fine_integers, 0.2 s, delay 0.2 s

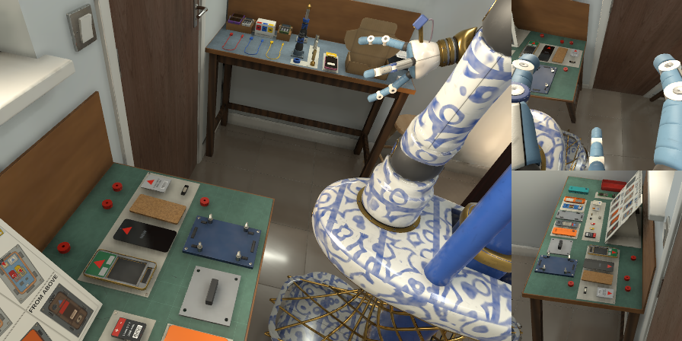R 225 -139 415, 86 20 -46, 6 -95 -31, 142, tips 0 -82 147, 71 41 147, -71 41 147. Base. Camera 215 680 737, 22 -71 -66, -91 -39 13
22461,-13887,41527,-24492,1504,-14290,14210,0,-8182,14668,7070,4080,14674,-7070,4079,14674,0,0,0

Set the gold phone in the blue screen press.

22421,-13802,41558,-24505,1509,-14302,14210,0,-8180,14669,7068,4079,14675,-7068,4078,14675,1763,8638,275
